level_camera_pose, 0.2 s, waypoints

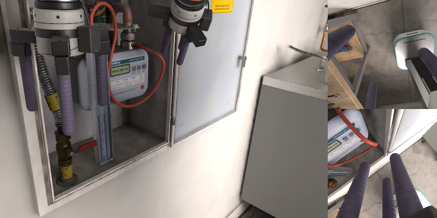R 35 149 713, -12 80 59, 57 -43 70, 40. L -147 190 429, 0 100 0, 68 0 73, 116. Camera 1236, 2 39 92, 100 -4 0
R509537428488580559557457570040 L463547357500600500568500573116

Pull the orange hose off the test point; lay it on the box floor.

R500535429484571569555449565040
